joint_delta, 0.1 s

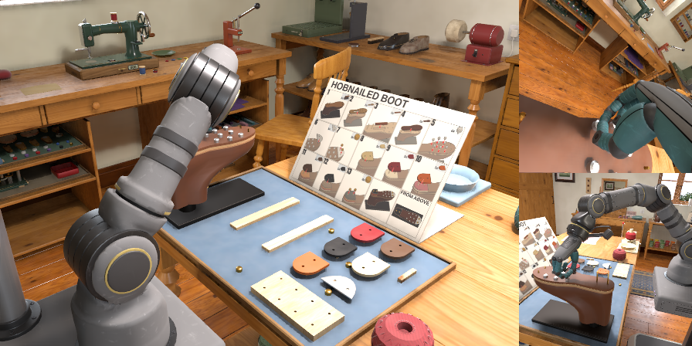R joints 1 40 56 79 -25 42 -13, 468 371 189, 0 -1 -100, 43 90 -1, 0, tips 14 33 91, 16 43 92, 5 37 62. Torso joints 501. Base. Camera -140 -553 609, 58 69 -43, 76 -64 -1

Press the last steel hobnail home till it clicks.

R498505496505497491501501t501502498i501497498m500500498 B500500500
